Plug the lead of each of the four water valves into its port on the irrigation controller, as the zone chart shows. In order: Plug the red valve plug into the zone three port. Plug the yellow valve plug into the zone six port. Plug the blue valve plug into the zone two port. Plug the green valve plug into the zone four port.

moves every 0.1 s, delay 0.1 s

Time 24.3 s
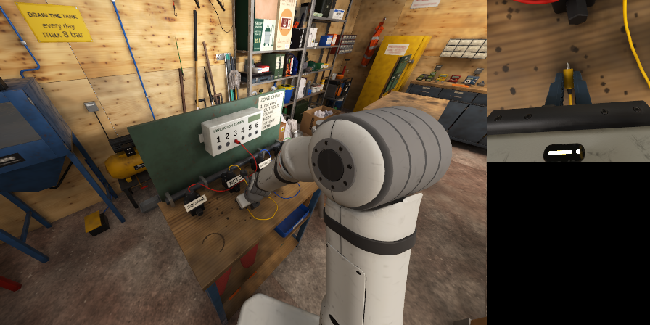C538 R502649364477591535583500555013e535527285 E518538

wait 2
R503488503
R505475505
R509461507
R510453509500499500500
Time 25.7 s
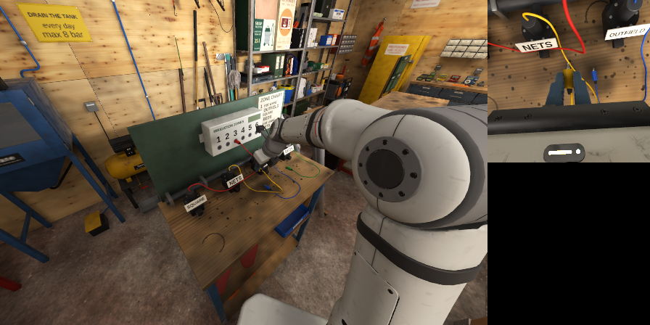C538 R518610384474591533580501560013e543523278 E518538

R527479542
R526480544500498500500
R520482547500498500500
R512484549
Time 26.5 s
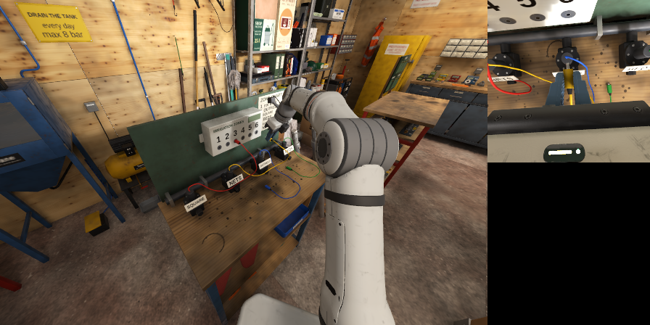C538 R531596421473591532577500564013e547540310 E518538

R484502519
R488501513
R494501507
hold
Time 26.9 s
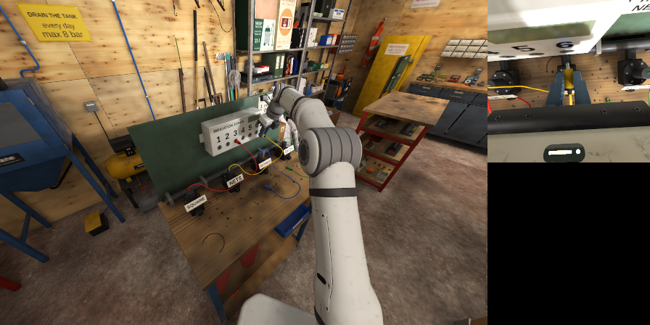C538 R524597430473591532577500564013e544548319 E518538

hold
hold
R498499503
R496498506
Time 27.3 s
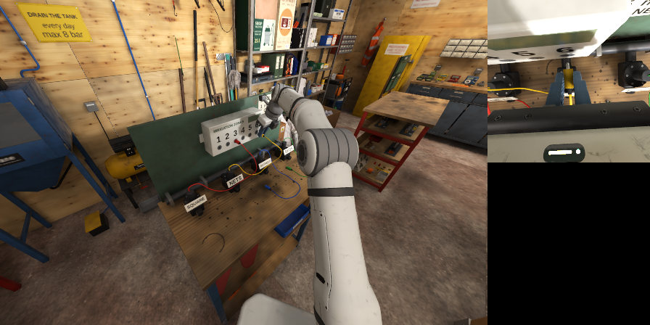C538 R523597431473591532577500564013e544548319 E518538

R495499506
R495500505
R496500505501500501500
R495500506502500502500
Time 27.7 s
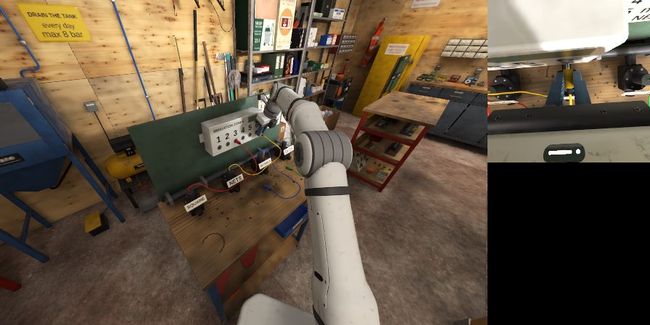C538 R522597433473591532577500564013e543551322 E518538

R495500506
R494500507502500501500
R493500508
R494500507
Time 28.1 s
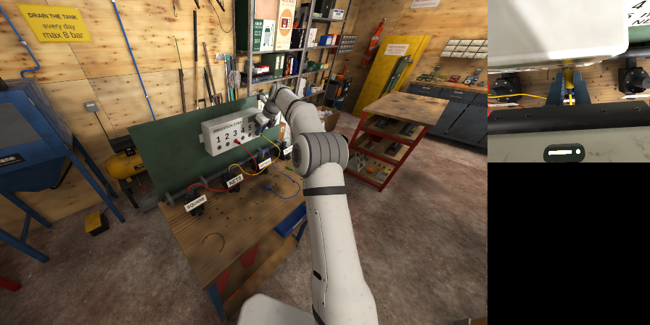C538 R520597435472590533577500564013e542553324 E518538

R495500506
hold
hold
R497500503
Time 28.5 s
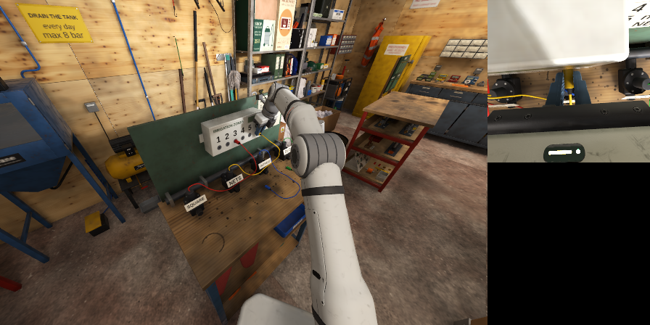C538 R520597435473591532577500564013e542554325 E518538

R500500501501501500500
R501499500500500500500
R501499499499500499500
hold
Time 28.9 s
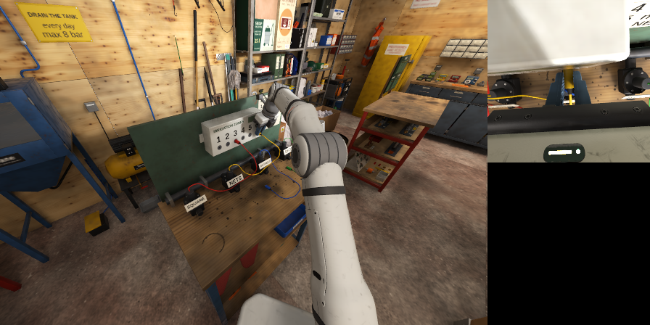C538 R520597435473591533577500564013e542553323 E518538

hold
R502499499500500500519
hold
hold
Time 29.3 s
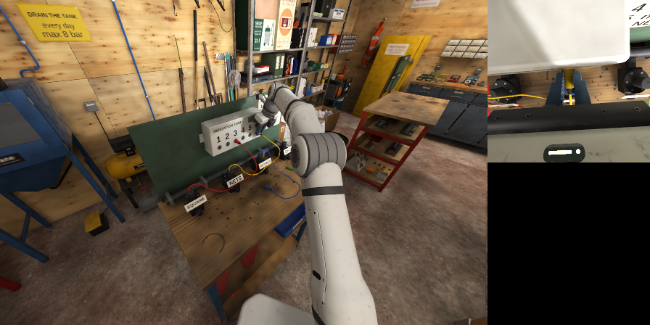C538 R520597435473591532577500564013e542553324 E518538

hold
hold
hold
hold
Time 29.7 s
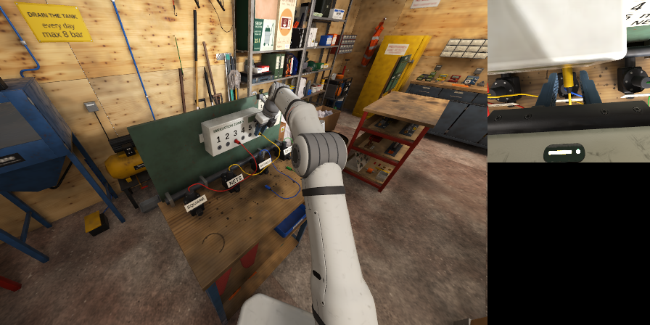C538 R521597435474591532577500564032e542553324 E518538

hold
R504490493
R510480485
R518479471
R524487461
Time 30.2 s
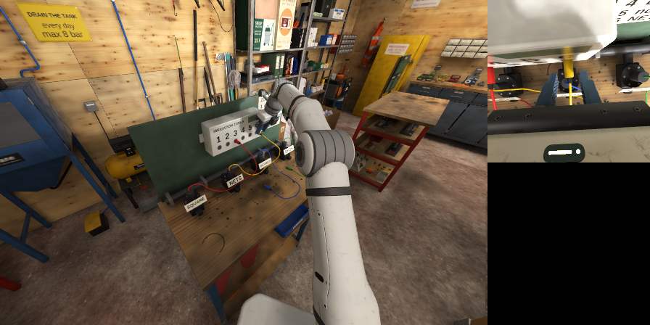C538 R524592430473591532577500564032e543550321 E518538

R527495455
R526501453500499500500
R522511454
R519520456500498500500
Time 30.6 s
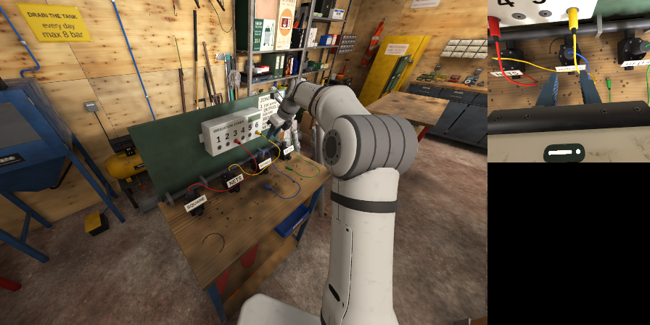C538 R535592410473591533576500564032e548532298 E518538

R513531462
R506540468499498500500
R499546476499498500500
R495549482
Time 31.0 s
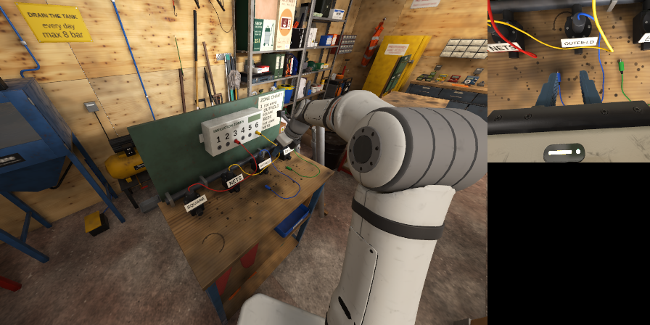C538 R538607396472591532575500566032e549527289 E518538

R492550486500499500500
R491548488500498500500
R492543489
R493536491
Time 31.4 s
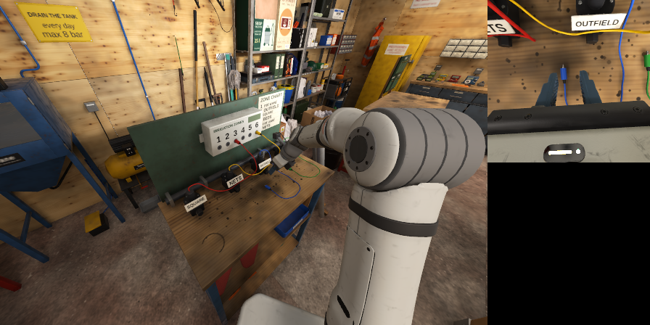C538 R535625391471591531573500568032e549528291 E518538

R494528493
R496522495
R498512497
hold
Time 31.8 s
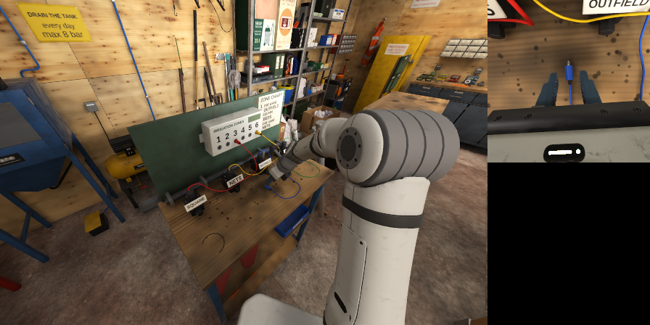C538 R533637389471591531573500568032e548530294 E518538

hold
hold
hold
R499510502
R497521504
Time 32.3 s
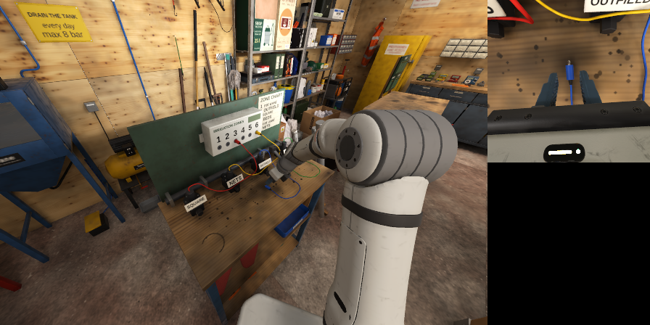C538 R533637389471591531573500568032e548530295 E518538

R497526504
R497522503
R498516501
R499512501
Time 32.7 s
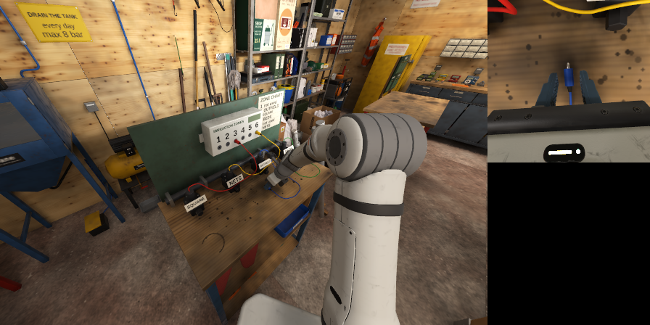C538 R532647390471591531573500568032e548533301 E518538

R500506500
hold
hold
R500500500500500500468
hold
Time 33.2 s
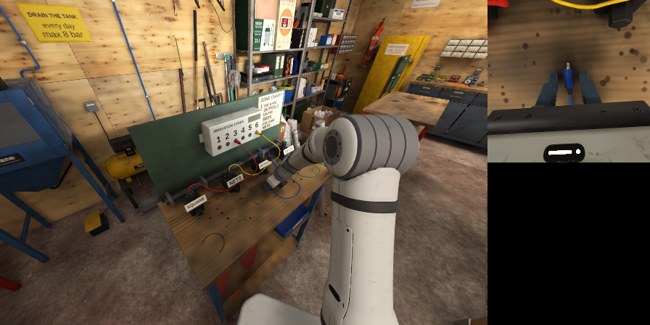C538 R532649390471591531573500568032e548535302 E518538

hold
hold
hold
hold
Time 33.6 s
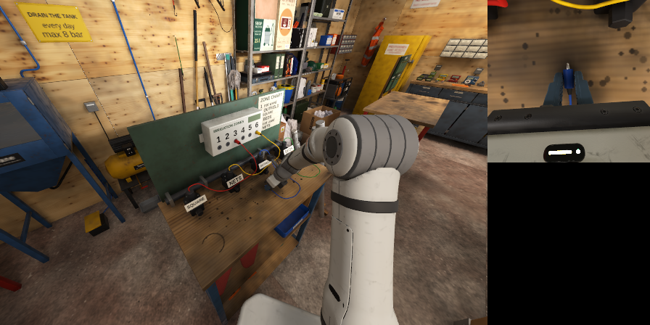C538 R532649390471591531573500568014e548535302 E518538

hold
hold
R499487499
R497474498
R496459497
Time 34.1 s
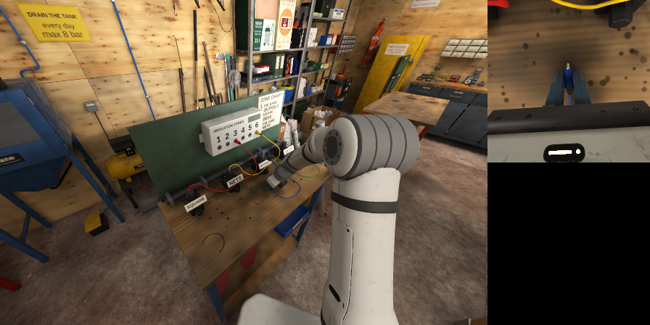C538 R532648390471591531573500568013e548534301 E518538

R494451496
R491446496499501500500
R487447495
R481449495500502500500
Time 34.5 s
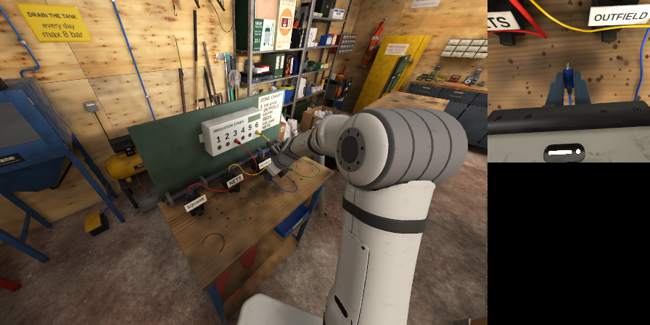C538 R528626388472591531574500567013e546527288 E518538

R475452495
R469456495500502500500
R464461497
R458466502500501501500
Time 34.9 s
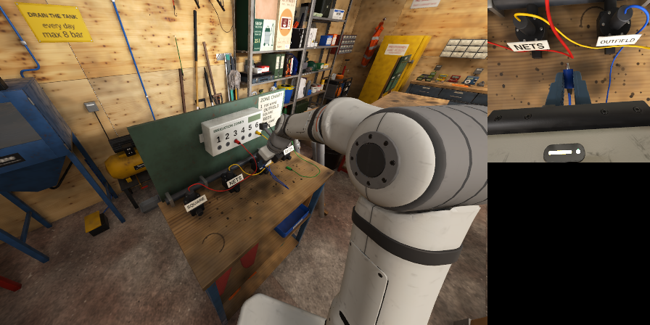C538 R517606386473591532576500565013e543524280 E518538

R455473509500501501500
R457483519
R461492526
R469498527
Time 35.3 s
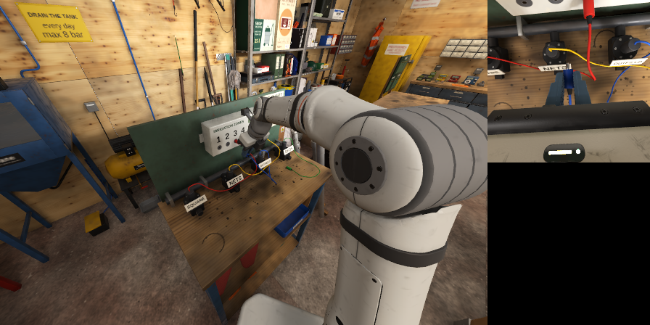C538 R499596392473591532576500565013e537527286 E518538

R476502524
R483502519
R489502514
R495501507
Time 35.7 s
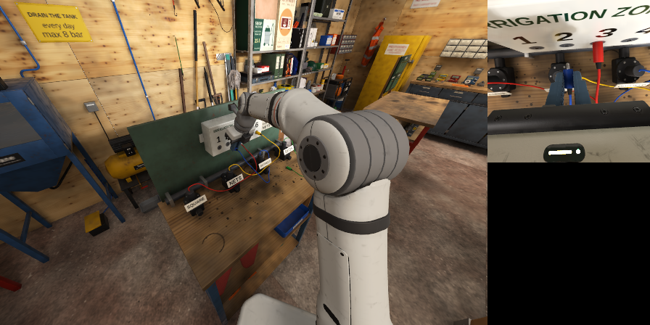C538 R491597400472591532576501565013e533531293 E518538

hold
hold
R497500503500501499500
R494499506
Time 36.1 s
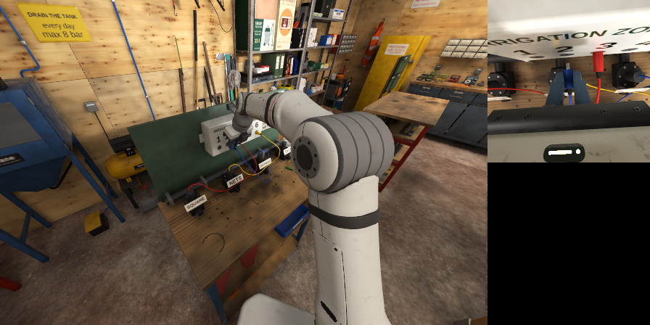C538 R489597402472591532576500565013e532532296 E518538

R494500507
R496499505
R496500504
R495500506501500501500
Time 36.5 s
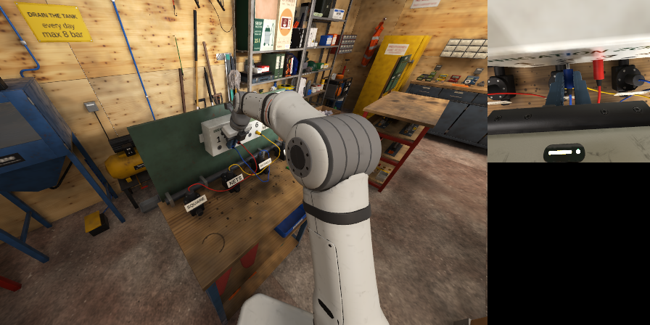C538 R487597404473591532577500564013e531533298 E518538

R495500506502500502500
R494500507
R494500508
R494500507502500501500
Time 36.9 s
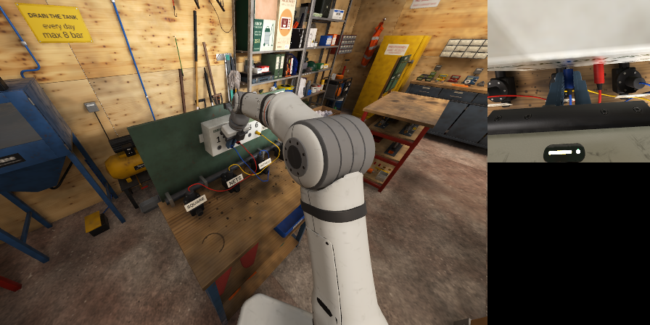C538 R486597406473591532577500564013e530534300 E518538

hold
R495500506
hold
hold
R497500503501500501500
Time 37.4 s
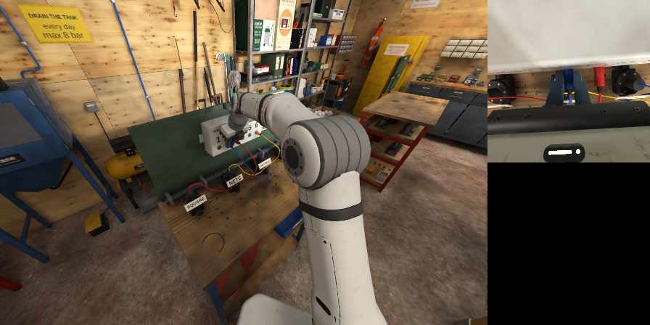C538 R485597407473591532577500564013e530535300 E518538

R499500501500500500500
R500499500499500499500
R501499499
hold
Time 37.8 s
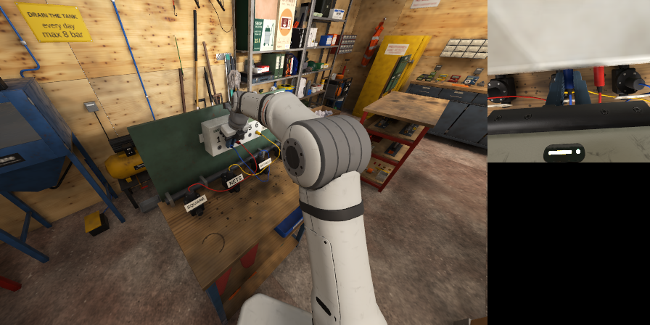C538 R486597406474591531577500564013e530535300 E518538

hold
R501499499500500500519
hold
hold
R501500499
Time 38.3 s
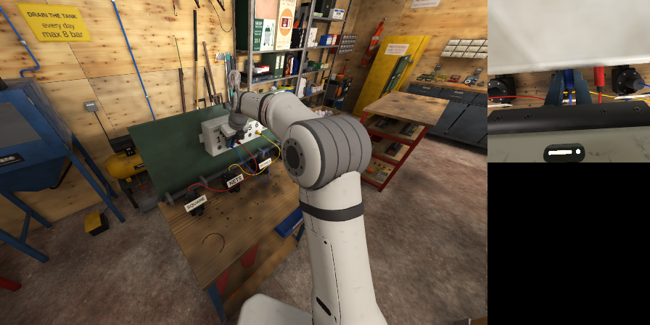C538 R486597406474591532577500564025e530534299 E518538

hold
hold
hold
hold
R507488495
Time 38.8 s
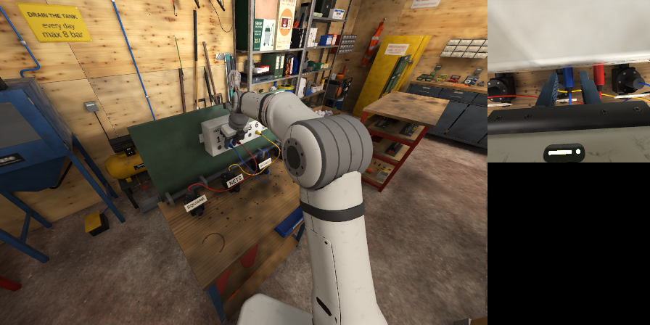C538 R486597406474591532577500564032e530534299 E518538

R517479489
R533479485
R545488484
R553496486
